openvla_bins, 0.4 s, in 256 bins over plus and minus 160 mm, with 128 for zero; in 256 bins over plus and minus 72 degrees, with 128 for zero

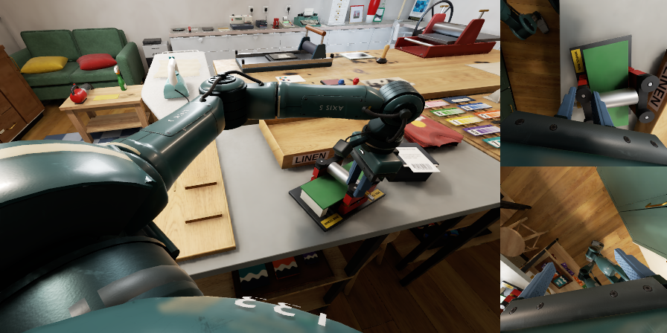R 463 238 74, -1 75 66, -16 65 -74, 110. L 251 47 499, 0 74 67, -9 -67 74, 29. Base. Head 41 42. Camera 1320, 0 -74 -67

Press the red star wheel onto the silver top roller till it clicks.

128 128 128 128 128 128 255 126 128 128 128 128 130 53 128 128 128 128 128
